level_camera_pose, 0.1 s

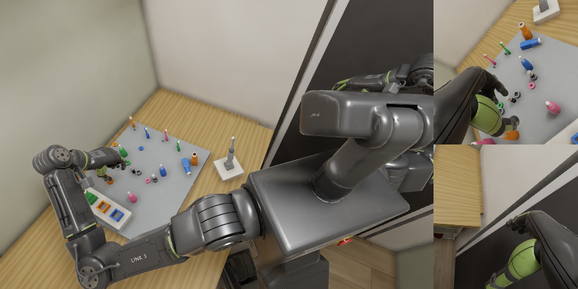R 459 497 536, 0 100 1, -57 0 82, 96, tips 15 -12 123, 21 106 124, 4 106 125, -13 107 122, -28 104 102. L -318 690 365, -1 100 0, -63 0 -78, 25, tips 15 -19 125, 15 -74 126, 6 -44 74, -10 -41 64, -22 -39 58. Base. Camera 848, 4 81 58, 100 -5 0
R615624384500600501443500582096t500500500i500500500m500500500r500500500l500500500 L420672341499600500437500422025t500500500i500500500m500500500r500500500l500500500 B500500500

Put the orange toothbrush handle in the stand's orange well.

R615624384500600500443500582096 L434674348500600500425501434025m500500501r500500502l501500502
